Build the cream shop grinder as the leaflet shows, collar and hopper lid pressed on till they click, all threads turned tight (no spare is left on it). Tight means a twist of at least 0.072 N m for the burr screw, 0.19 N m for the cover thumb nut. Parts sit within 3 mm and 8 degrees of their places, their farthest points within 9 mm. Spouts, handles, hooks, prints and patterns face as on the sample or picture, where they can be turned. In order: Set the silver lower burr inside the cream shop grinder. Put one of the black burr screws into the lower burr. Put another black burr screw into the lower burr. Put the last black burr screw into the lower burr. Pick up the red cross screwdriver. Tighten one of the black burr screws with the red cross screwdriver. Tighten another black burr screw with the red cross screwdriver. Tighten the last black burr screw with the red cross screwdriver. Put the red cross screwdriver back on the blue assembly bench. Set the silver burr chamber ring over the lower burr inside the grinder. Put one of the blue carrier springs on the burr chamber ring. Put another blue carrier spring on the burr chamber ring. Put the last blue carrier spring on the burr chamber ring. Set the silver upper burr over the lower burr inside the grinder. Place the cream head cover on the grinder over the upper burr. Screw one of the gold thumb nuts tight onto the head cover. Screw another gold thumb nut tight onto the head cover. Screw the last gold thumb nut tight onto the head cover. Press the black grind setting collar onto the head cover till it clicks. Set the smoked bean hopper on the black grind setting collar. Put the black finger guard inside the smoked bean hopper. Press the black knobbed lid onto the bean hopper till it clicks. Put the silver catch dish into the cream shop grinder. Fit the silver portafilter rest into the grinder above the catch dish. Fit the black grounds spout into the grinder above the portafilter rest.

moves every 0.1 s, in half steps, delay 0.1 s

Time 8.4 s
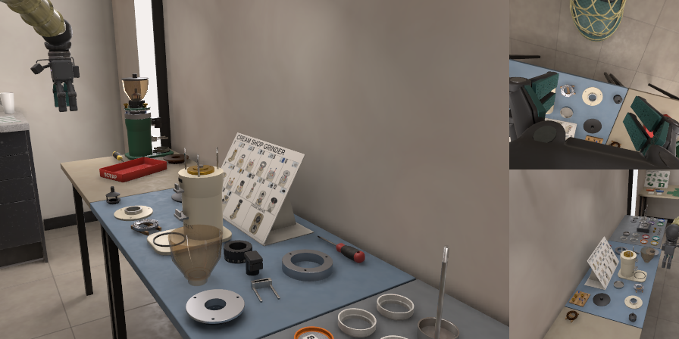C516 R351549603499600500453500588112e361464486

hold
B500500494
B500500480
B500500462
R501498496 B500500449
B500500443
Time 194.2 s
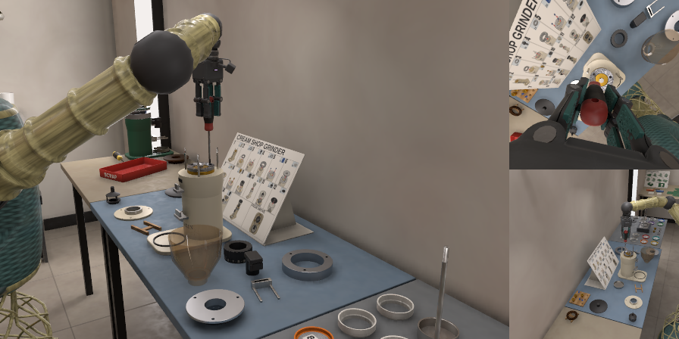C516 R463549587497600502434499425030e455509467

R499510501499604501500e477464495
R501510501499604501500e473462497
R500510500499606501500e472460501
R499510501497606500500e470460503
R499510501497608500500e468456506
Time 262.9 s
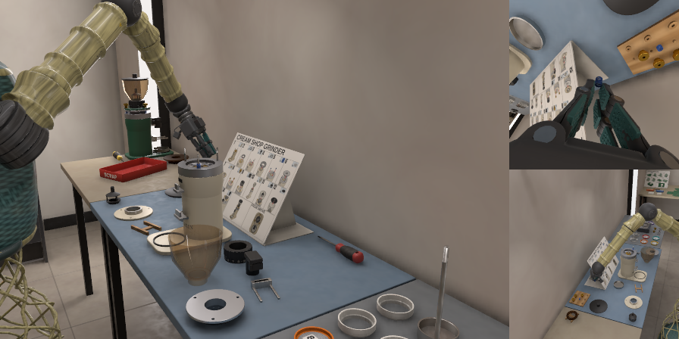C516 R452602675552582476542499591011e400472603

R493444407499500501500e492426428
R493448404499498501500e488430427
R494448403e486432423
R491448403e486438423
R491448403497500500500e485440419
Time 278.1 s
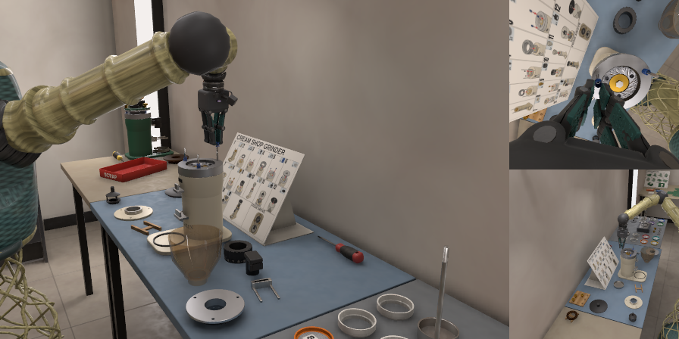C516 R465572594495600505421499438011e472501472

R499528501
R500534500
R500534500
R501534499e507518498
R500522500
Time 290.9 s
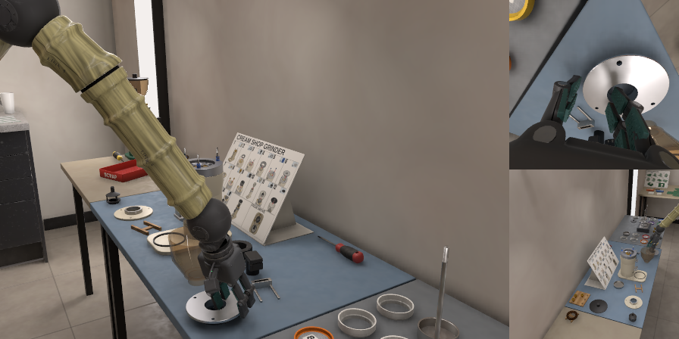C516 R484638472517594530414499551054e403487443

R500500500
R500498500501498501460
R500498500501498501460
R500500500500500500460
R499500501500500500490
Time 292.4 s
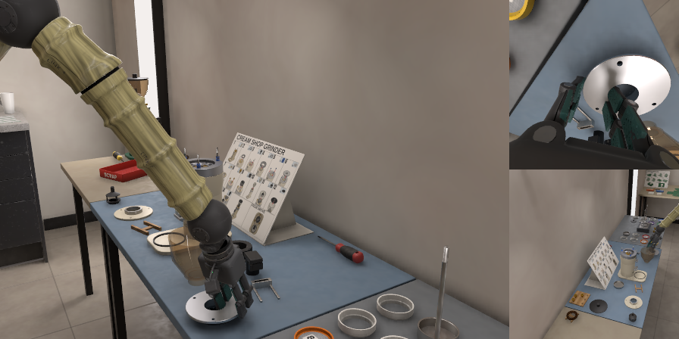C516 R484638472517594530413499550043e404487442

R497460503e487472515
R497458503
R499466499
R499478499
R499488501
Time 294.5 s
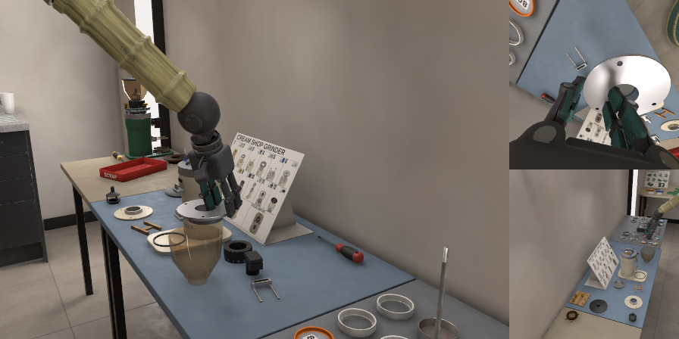C516 R478588498516594530414499550043e379454466

R477442587e462472560
R479440586e462476557
R478442583e462478554
R479440586e460480553
R477442587e460482556
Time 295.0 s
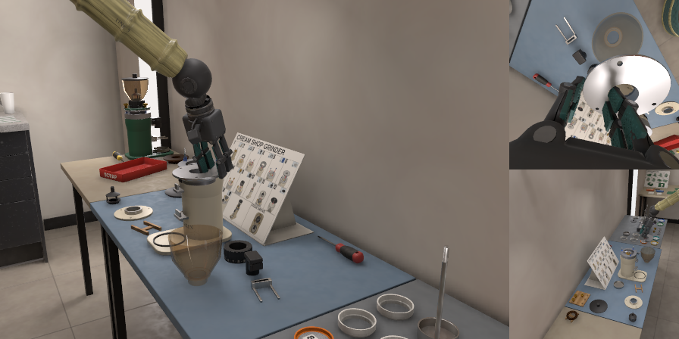C516 R472573522516594530414499550043e368446484

R477448587
R476456592
R476472595
R475486599e479506562
R475494602e482510565
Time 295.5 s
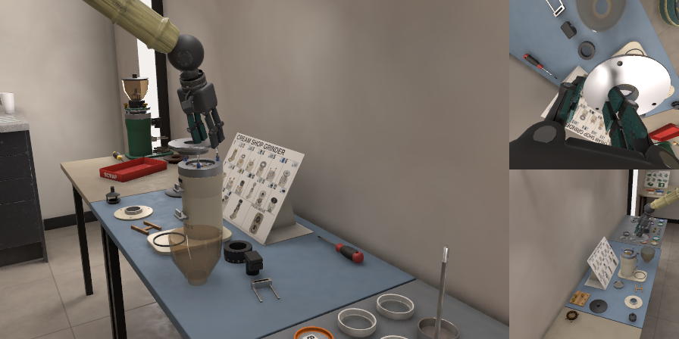C516 R466561547516594530414499550043e359443500

R475500602e485512562
R476506595e489516557
R477512587
R482512565e503514524
R489506539e511506497
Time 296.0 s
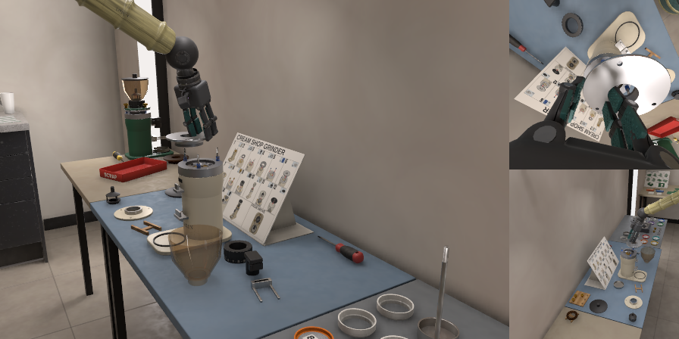C516 R460562572516594530414499550043e354447518

R495500514e511500488
hold
hold
hold
hold
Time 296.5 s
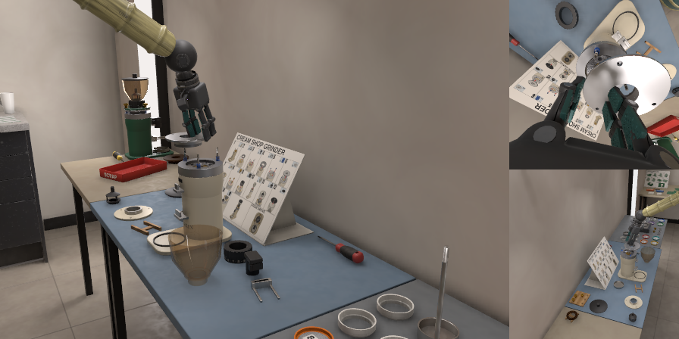C516 R458564580516594530413499550043e355448518

R499496499
R499496499
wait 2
R506498497501500501500
R515500498
R528502499
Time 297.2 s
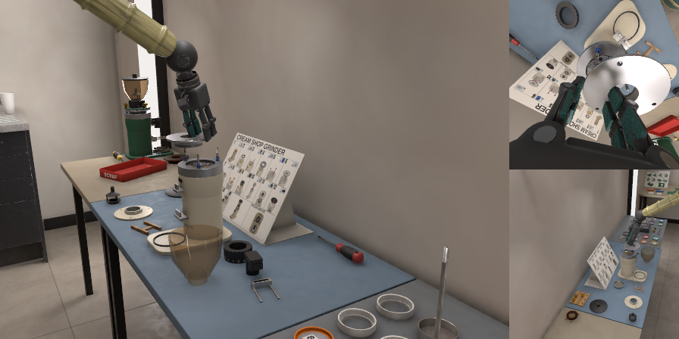C516 R459564579516594530413499550043e356448517

R537506498
R530514500
R517522499
R506522500
R500518500
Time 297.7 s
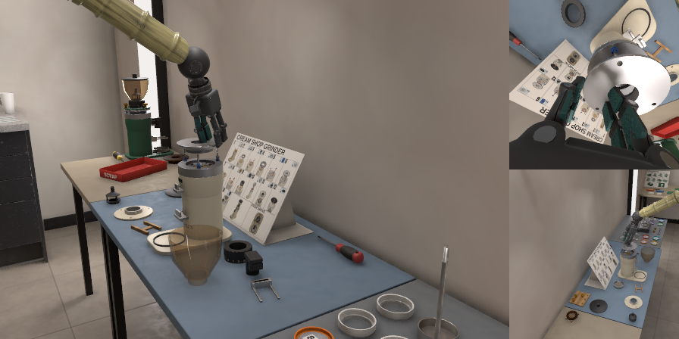C516 R466569579516594530414499550043e363453517

R497512500
R497506500
R497504500
R499504499
R499508499
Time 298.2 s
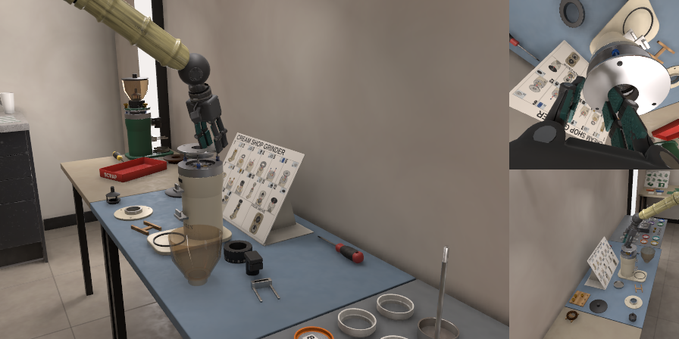C516 R466573579516594530414499550043e365454518

R499510499
R497514500
R499508499
hold
hold
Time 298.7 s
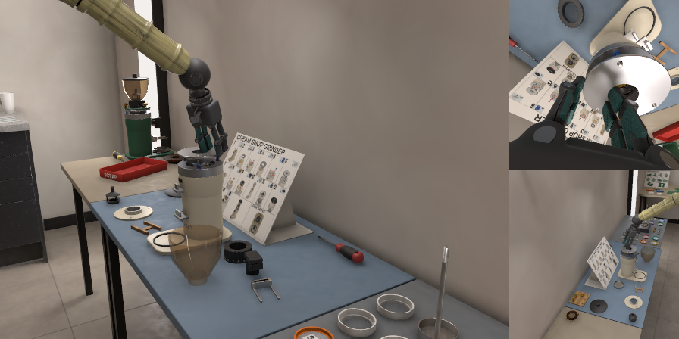C516 R466576579516594530414499550043e366455518

hold
R499498499
R499502499
R499506499
R499512499
R499514499499500501500
R499516499
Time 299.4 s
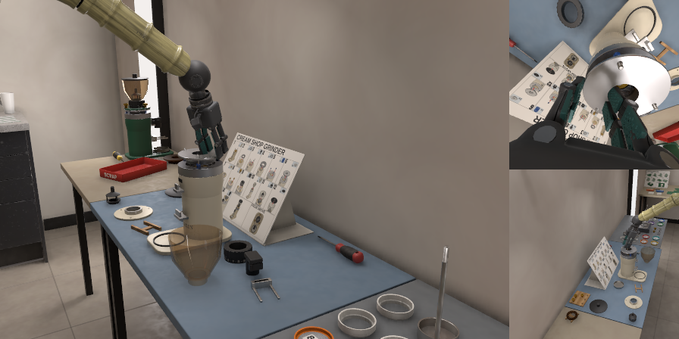C516 R466577579516594530414498550043e367456518

R499518499
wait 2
R499516499
R497512500
R497506500499500499500
R497500500
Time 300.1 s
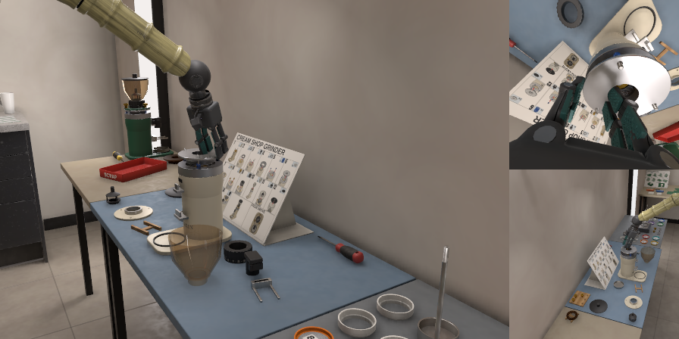C516 R466577579516594530414498550043e367456518

R497496500
R497494500501500501500
R499492499
hold
hold
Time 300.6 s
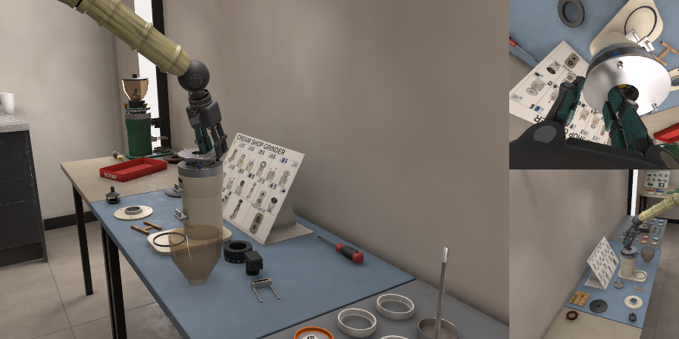C516 R466577579517594530414499550043e366455518

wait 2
R500498500
R499500501
R497504500
R499508499
R499508499e502506507
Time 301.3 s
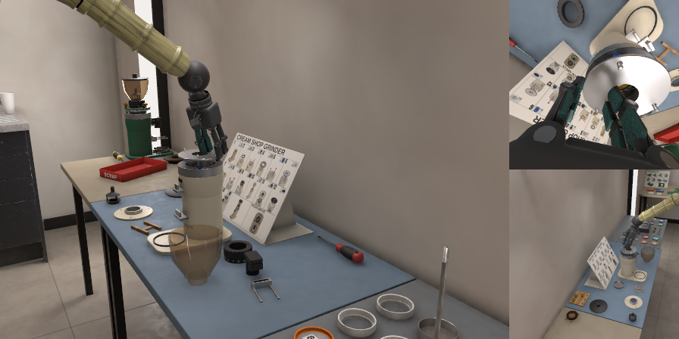C516 R466578580517594530414500550043e367456518

R499506499e502504507
R497502500e503502500
hold
hold
hold
R500500500500500500511
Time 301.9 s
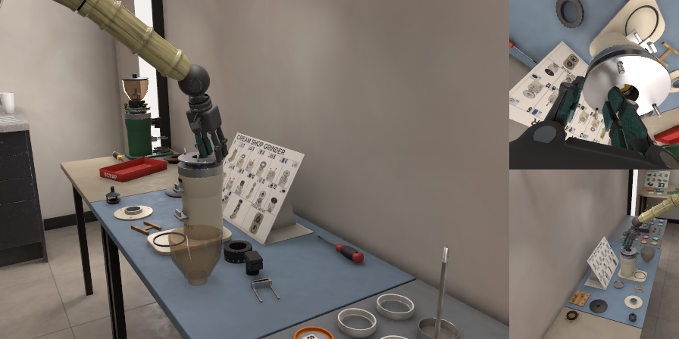C516 R466580579517594530414499550043e367457519

hold
hold
hold
hold
hold
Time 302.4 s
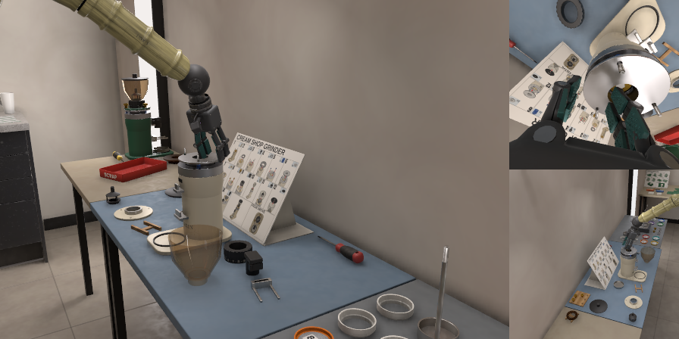C516 R466580579517594530414500550054e367457519

hold
hold
hold
R499500501
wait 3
R500490500
R500478500
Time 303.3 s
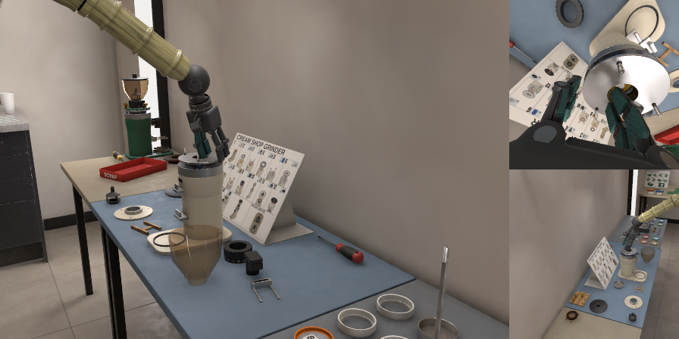C516 R466580580517594530414499550054e367457519

R500462500
R500448500
R500438500
R499436501
R499450501
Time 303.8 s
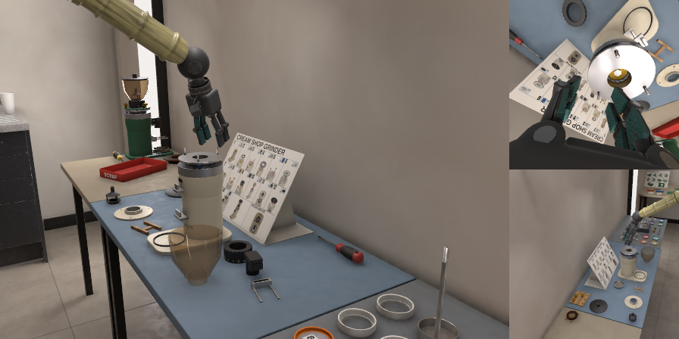C516 R467568580517594530414500550054e363453518

R500468500
R500484500
R500496500
hold
hold
B500500503
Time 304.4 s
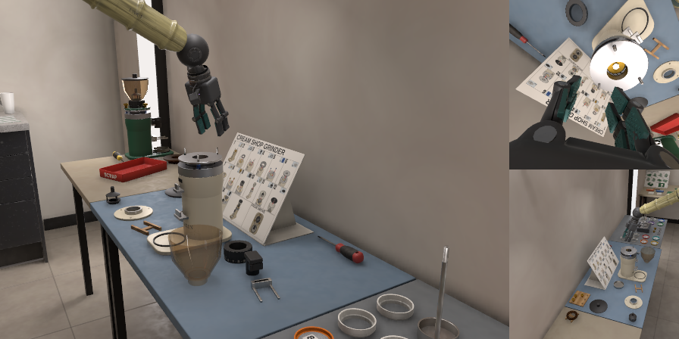C516 R466560580517594530414499550054e360450517

B500500510
B500500521
R499500504 B500500533
B500500544
R499500504 B500500553
